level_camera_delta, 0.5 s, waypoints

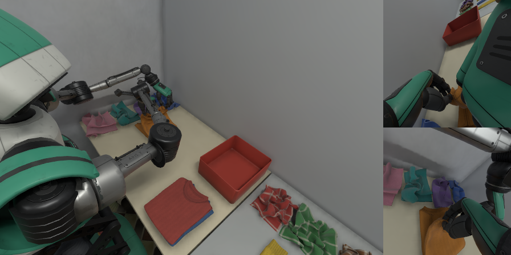R -207 580 805, 1 100 1, -5 -1 100, 0, tips 16 43 122, 21 57 125, 4 56 124, -12 53 122, -28 55 109. L -111 580 882, 1 100 0, -97 1 24, 0, tips 16 -42 123, 20 -57 125, 4 -56 125, -12 -51 122, -27 -54 110. Base. Camera 707, 5 63 77, 100 -8 0

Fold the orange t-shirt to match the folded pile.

R550470448499500500500t501510496i500492497m500498499r500500500l500500500 L546470451500500500501t500489496i500509497m500503499r500500500l500500500 B500500500
